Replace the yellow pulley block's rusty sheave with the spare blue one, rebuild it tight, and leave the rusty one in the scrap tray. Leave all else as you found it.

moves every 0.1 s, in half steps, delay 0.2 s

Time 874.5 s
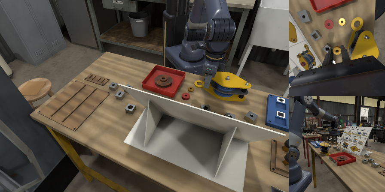C545 R560627389500600500538500593026e565540468

R576454504500390500500
R579460504500390500500
R582464503500390500500
R582470503503392499500
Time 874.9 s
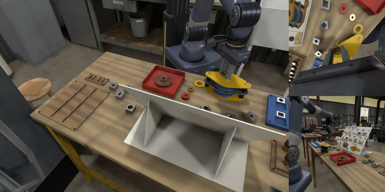C545 R578616390499600500450500586026e571538472

R580476505503394499500
R576496504500398500500
R563514503498410499500
R537524502500438500500
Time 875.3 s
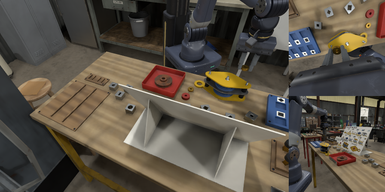C545 R593611390499600500406499534026e575539472

R513526502500468500500
R502516501
hold
R499500502501500498500
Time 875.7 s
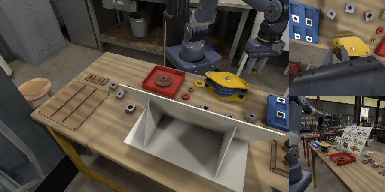C545 R600616390499600500400499495026e578540470

hold
R497498501500500500500
hold
hold
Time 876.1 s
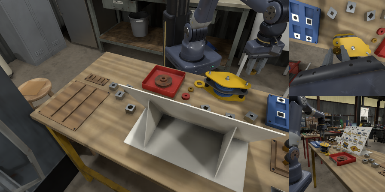C545 R600617390500600500400500495026e578540470

hold
R500514500
R500532500
R499546502
R497548501
R497538501
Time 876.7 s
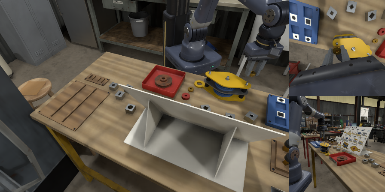C545 R600620390500600500400500495026e578540469

R499526502
R499518502
R500514500
R500506500
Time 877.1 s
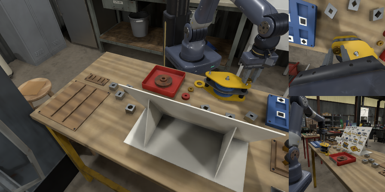C545 R600629390500600500400500495026e579541467

hold
hold
R497502501498550499500
R497504501498600499500
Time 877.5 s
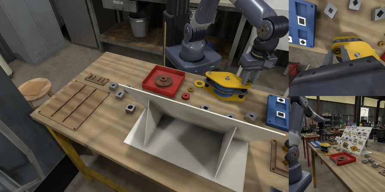C545 R600630390500600500400500495026e579541467

R499504502500620500500
R499504502501622498500
R499504502499620497500
R499504502498622499500
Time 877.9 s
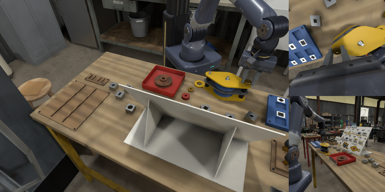C545 R600630390500600500420500560026e579541467

R499504502498622499500
R499502502499622497500
R499502502499620497500
R499502502498624499500
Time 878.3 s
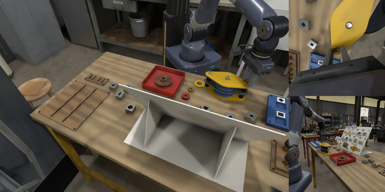C545 R600630390499600500496500600026e579541467

R499502502498624499500
R500502500498620499500
R500502500498620499500
R500502500498622499500
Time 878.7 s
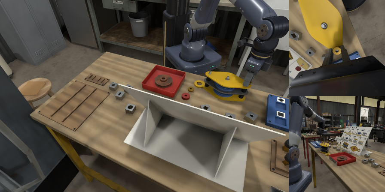C545 R600630390500600500576500565026e579541467

R500502500498624499500
R500502500498622499500
R500502500498622499500
R500502500498622499500
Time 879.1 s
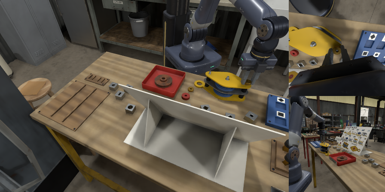C545 R600630390500600501598500481026e579542467

R500502500498622499500
R500502500498620499500
R498502499497624498500
R498502499496622499500
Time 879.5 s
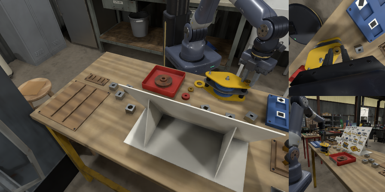C545 R600630390500600501546501411026e579542466

R498502499498620499500
R498500499498622499500
R498500499498622499500
R498500499498612499500
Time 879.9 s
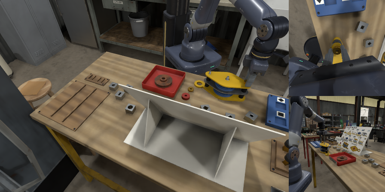C545 R600630390500600500459501409026e579542467

R498500499498572499500
hold
hold
hold
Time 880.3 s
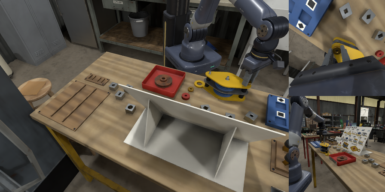C545 R600630390500600500412500453026e579542466

R497500501499450502515
R497500501499400502510
R499500502500382500500
R499498502500380500500
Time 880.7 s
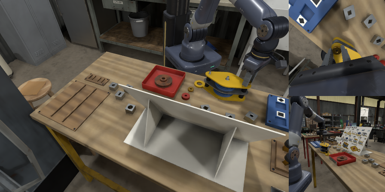C545 R600631390500600500426500433032e579542466

R499498502500380500500
R499498502500378500500
R500500500499380502500
R500500500499380502500
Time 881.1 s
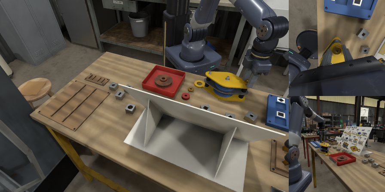C545 R600631390500600500506500400036e579541467

R499498502502378501500
R499498502502378501500
R499500502500380500500
R499500502500378500500
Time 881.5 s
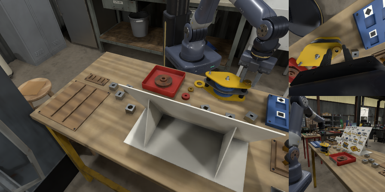C545 R600630390500600500582500443036e579541467

R499498502501380503500
R499498502501380503500
R500500500500380500500
R498500499500378500500
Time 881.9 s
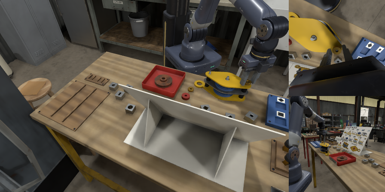C545 R600630390500600500596500528036e579541467

R497500501501380503500
R499498502501382503500
R499498502500382500500
R499498502500380500500
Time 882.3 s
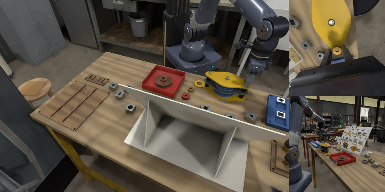C545 R600631390500600500537500593036e579541467

R499498502500378500500
R500500500501380503500
R500500500499380502500
R499500502500380500500
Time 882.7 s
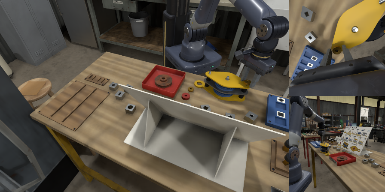C545 R600630390500600500450500587036e579541467

R499498502500378500500
R499498502502386501500
R499498502500430500500
hold
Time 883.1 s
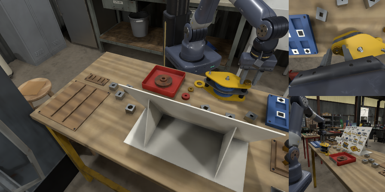C545 R600631390500600500400500506036e579541467

hold
R500500500500500500500
hold
R499500502500508500464
R497498501500550500500
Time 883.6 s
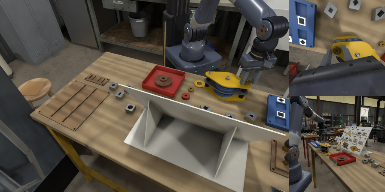C545 R600631390500600500400500495036e579541467

R497498501500596500500
R499498502498616499500
R499498502498620499500
R499498502500620500500
